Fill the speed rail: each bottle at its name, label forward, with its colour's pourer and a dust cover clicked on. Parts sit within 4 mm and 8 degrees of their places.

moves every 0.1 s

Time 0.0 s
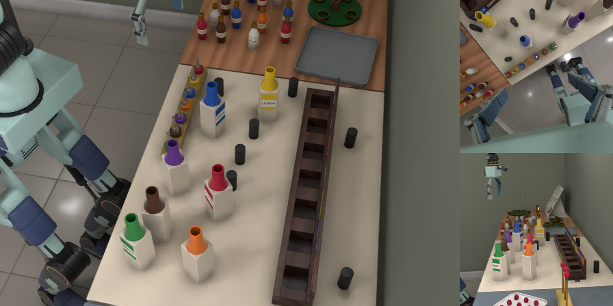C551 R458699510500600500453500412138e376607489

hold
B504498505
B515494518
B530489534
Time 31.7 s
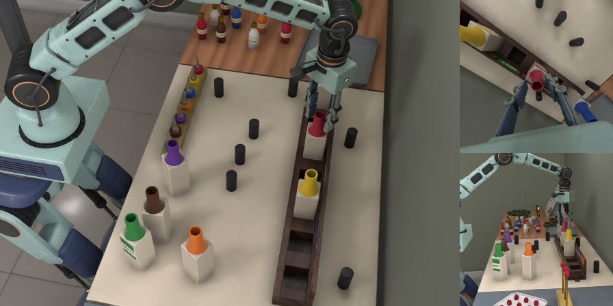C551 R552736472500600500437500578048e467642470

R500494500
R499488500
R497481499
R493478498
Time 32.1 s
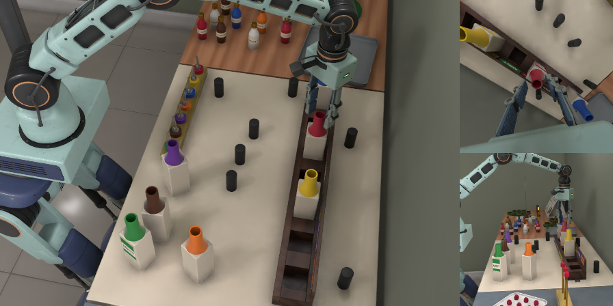C551 R551731472500600500437500578048e466640469

R481480496500499500500
R467485493
R456488490500498500500
R451491488500497500500
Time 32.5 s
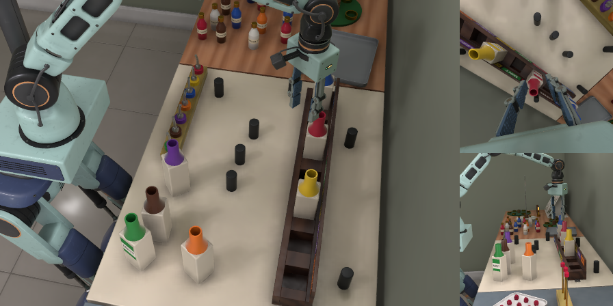C551 R538724469501600500436500577048e454628468

R449494487500497501500
R449496488500497501500
R448497488500497501500
R449497488500496501500
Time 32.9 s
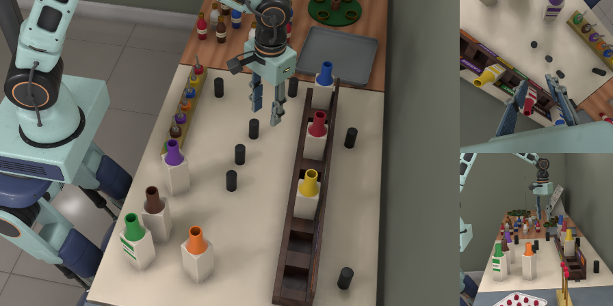C551 R516722464501600501432500574048e435616466

R449498488499496501500
R448498488499497501500
R449498488500497501500
R449499488500497501500
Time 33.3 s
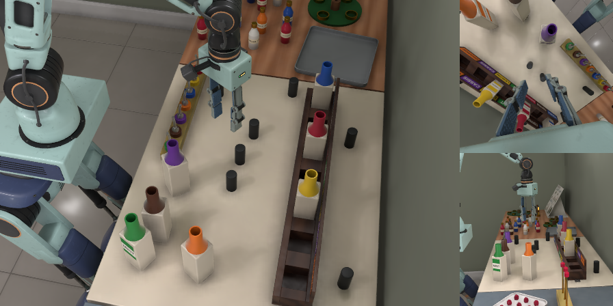C551 R493721458501600500428501570048e416609464

R449501488500497501500
R450503488500497502500
R456507489
R463510491500499501500
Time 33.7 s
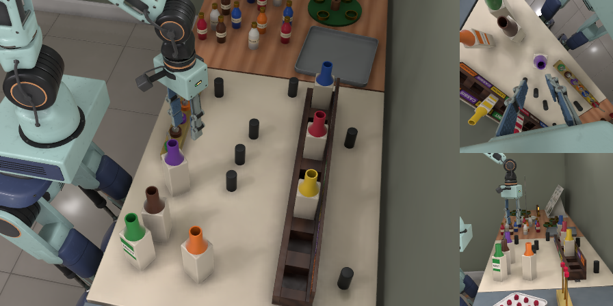C551 R472723454501600500426500567048e398606463

R476511494
R488510497
R497507499
hold
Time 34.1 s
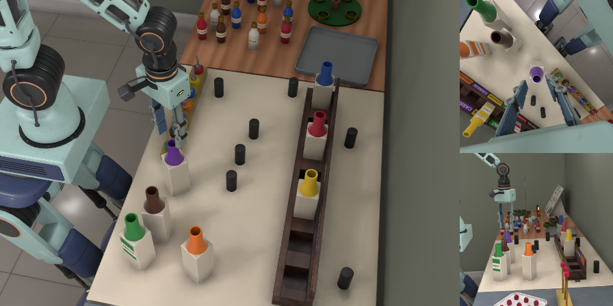C551 R465727452501600501425500567048e394606463

R500500500
hold
hold
R500504501
R500510501
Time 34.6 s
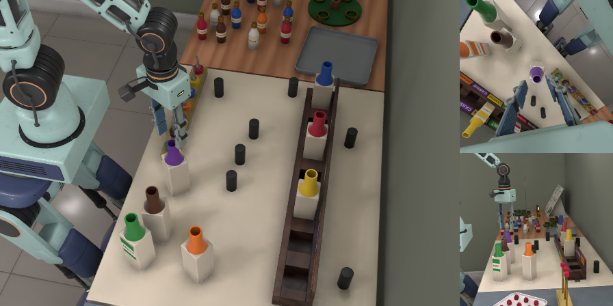C551 R465728452500600500425500567048e395606463

R500518501
R500522500
R500519500
R500513500500500500460
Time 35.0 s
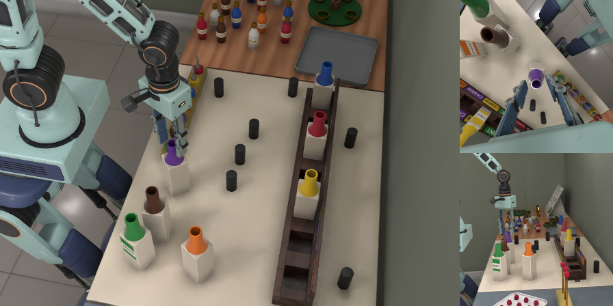C551 R465736452500600500425500567048e401606463

R500507500500500500460
R500504500500500500460
R500501500500500500464
hold
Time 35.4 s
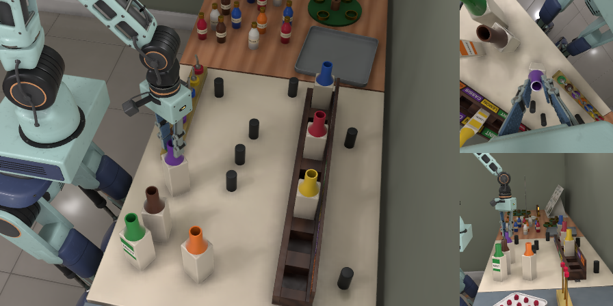C551 R465738452500600500425499566026e403607462

hold
hold
hold
R500495500
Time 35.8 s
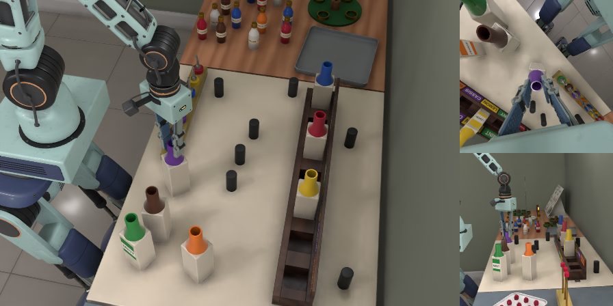C551 R465738452500600500425500566026e403607463

R500489499
R504484498500498499500
R508482495500497499500
R512485492500494500500
